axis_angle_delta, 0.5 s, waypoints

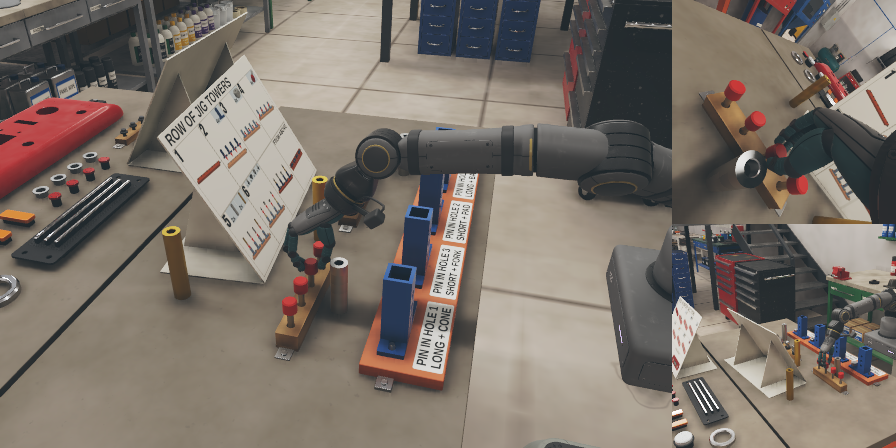R 672 193 955, 0 0 -100, 97 26 0, 18, tips 13 23 105, 18 54 106, 3 53 105. Base. Camera 421 916 1521, 23 -81 -54, -96 -27 0

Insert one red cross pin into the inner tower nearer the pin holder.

position: 0.0 0.0 1.9; gripper: 0.0; thumb: 0.2 2.0 -0.7; index: -0.1 -1.4 -0.5; middle: 0.0 -0.6 -0.3
base: 0.0 0.0 0.0
